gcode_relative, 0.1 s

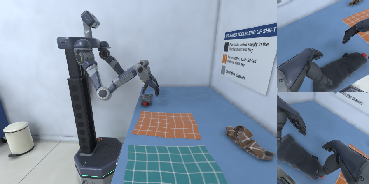R 533 -109 921, -18 23 -96, 97 22 -13, 90, tips 14 -6 125, 21 100 126, 4 99 125, -13 99 122, -27 99 105. L 530 39 918, -26 -31 -92, -96 5 26, 90, tips 15 6 125, 21 -99 126, 4 -99 126, -12 -99 122, -28 -98 106. Base. Camera 587 -1226 1282, -12 95 -30, 99 12 -4

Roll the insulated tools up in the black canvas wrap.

T1 G91 G1 X0.0 Y-7.2 Z0.3 A-0.7 B-2.2 C2.9 S89.6
T2 G91 G1 X0.0 Y0.0 Z0.0 A0.0 B0.0 C0.0 S89.4
